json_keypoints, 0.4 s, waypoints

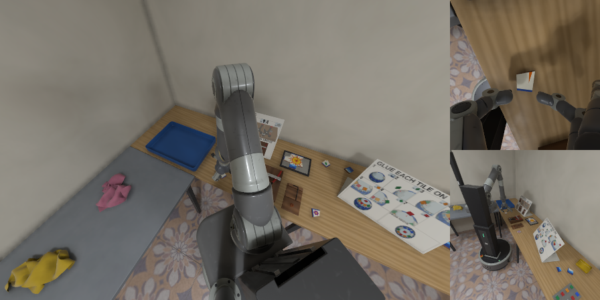R 443 -67 42, 10 -2 -99, 31 -95 5, 42, tips 0 -34 158, 30 125 157, 0 31 160, -30 125 157. Base. Head -25 53. Camera 7 125 922, 55 -26 -79, -42 -91 0
{"arm": {"points": [430.3, -65.1, 161.3, 433.0, -37.8, 40.5, 452.4, -96.2, 43.5], "thumb": [0.0, -33.9, 157.6], "index": [30.3, 124.7, 156.8], "middle": [0.0, 31.1, 160.0], "ring": [-30.3, 124.7, 156.8]}, "base": [0.0, 0.0, 0.000], "head": [-0.436, 0.917]}

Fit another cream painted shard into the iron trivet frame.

{"arm": {"points": [449.0, -68.0, 129.9, 439.7, -38.2, 10.0, 459.2, -96.9, 9.8], "thumb": [0.0, -34.0, 157.6], "index": [30.3, 125.3, 157.0], "middle": [0.0, 31.2, 159.6], "ring": [-30.3, 124.7, 156.7]}, "head": [-0.434, 0.917]}
